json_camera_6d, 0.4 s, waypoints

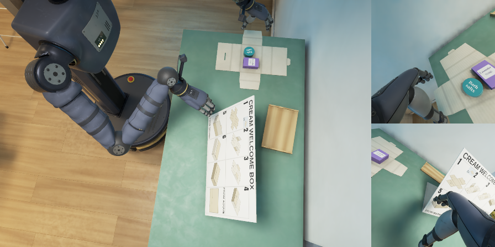R 52 -84 1067, 5 29 96, 94 31 -14, 96, tips 15 -12 123, 21 106 124, 4 106 125, -13 107 122, -28 104 102. L 324 -444 1205, 5 28 96, -100 -6 7, 96, tips 15 10 123, 21 -103 125, 4 -104 126, -13 -104 122, -27 -102 103. Base. Camera 1121, -5 -29 -96
{"right": {"position": [0.052, -0.084, 1.067], "rotation": [0.334, -0.908, 0.254, 0.941, 0.307, -0.141], "gripper": 0.096, "thumb": [0.015, -0.012, 0.123], "index": [0.021, 0.106, 0.124], "middle": [0.004, 0.106, 0.125], "ring": [-0.013, 0.107, 0.122], "little": [-0.028, 0.104, 0.102]}, "left": {"position": [0.324, -0.444, 1.205], "rotation": [-0.081, 0.957, -0.280, -0.995, -0.063, 0.072], "gripper": 0.096, "thumb": [0.015, 0.010, 0.123], "index": [0.021, -0.103, 0.125], "middle": [0.004, -0.104, 0.126], "ring": [-0.013, -0.104, 0.122], "little": [-0.027, -0.102, 0.103]}, "base": [0.000, 0.000, 0.000]}

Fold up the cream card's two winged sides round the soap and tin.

{"right": {"position": [0.051, -0.083, 1.066], "rotation": [0.342, -0.905, 0.253, 0.938, 0.314, -0.143], "gripper": 0.096, "thumb": [0.015, -0.012, 0.123], "index": [0.021, 0.106, 0.124], "middle": [0.004, 0.106, 0.125], "ring": [-0.013, 0.107, 0.122], "little": [-0.028, 0.104, 0.102]}, "left": {"position": [0.338, -0.391, 1.187], "rotation": [-0.154, 0.948, -0.278, -0.987, -0.132, 0.095], "gripper": 0.096, "thumb": [0.015, 0.010, 0.123], "index": [0.021, -0.103, 0.125], "middle": [0.004, -0.104, 0.125], "ring": [-0.013, -0.104, 0.122], "little": [-0.028, -0.103, 0.103]}, "base": [-0.004, 0.000, 0.066]}
